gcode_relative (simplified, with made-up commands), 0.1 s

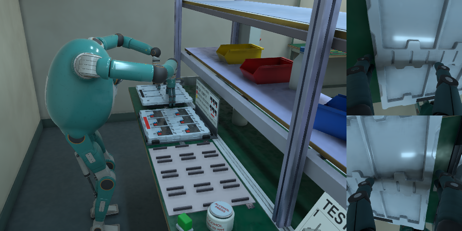R 483 64 49, -1 19 -98, 2 -98 -19, 126, tips 0 -75 145, 12 74 147, -12 74 146. L 446 311 49, 1 -18 -98, 1 -98 18, 126, tips 0 76 146, 12 -74 147, -12 -74 147. Base. Camera 110 -1661 709, 21 89 -40, 98 -22 1

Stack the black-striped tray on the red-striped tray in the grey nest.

T1 G91 G1 X0.4 Y5.2 Z0.5 A0.0 B0.0 C0.0 S125.7
T2 G91 G1 X0.2 Y-5.0 Z-0.1
